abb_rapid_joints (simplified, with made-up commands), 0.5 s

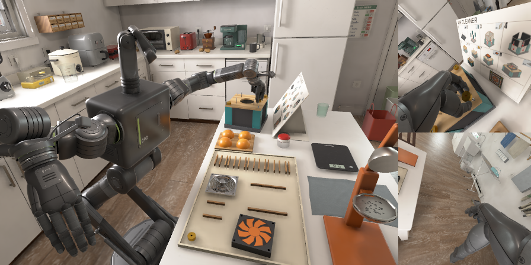R joints 71 125 -36 130 101 -73 37, 275 -455 1068, 0 0 -100, 94 -35 0, 96, tips 15 -12 123, 21 106 124, 4 106 125, -13 107 122, -28 104 102. L joints 144 100 -121 105 49 -106 82, 335 636 951, 0 0 -100, -6 -100 0, 20, tips 15 -29 124, 23 -65 125, 6 -64 125, -10 -43 56, -22 -42 51. Torso joints 216. Base. Camera 676 -637 1452, -44 76 -47, 88 47 -6
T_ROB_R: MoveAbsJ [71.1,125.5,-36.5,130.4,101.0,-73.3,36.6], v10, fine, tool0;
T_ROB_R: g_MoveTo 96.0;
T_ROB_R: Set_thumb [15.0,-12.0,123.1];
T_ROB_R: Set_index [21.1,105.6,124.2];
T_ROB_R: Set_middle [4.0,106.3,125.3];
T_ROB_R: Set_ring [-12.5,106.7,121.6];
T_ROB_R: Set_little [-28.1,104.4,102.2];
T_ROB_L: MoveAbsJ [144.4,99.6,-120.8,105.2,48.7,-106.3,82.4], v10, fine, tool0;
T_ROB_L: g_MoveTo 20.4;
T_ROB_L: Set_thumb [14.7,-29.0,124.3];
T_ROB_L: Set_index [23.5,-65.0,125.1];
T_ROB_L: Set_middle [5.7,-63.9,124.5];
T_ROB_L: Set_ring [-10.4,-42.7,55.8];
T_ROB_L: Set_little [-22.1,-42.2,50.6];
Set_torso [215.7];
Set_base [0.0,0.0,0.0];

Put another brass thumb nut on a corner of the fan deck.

T_ROB_R: MoveAbsJ [71.1,125.4,-36.7,130.5,100.8,-73.2,36.7], v10, fine, tool0;
T_ROB_L: MoveAbsJ [137.6,100.2,-117.7,106.0,49.1,-103.4,84.7], v60, fine, tool0;
T_ROB_L: g_MoveTo 5.1;
T_ROB_L: Set_thumb [14.9,-38.2,122.3];
T_ROB_L: Set_index [22.7,-60.8,124.1];
T_ROB_L: Set_middle [5.8,-60.6,123.4];
T_ROB_L: Set_ring [-10.6,-42.9,55.6];
T_ROB_L: Set_little [-21.6,-42.2,50.5];
Set_torso [216.8];
Set_base [0.1,-0.1,0.0];
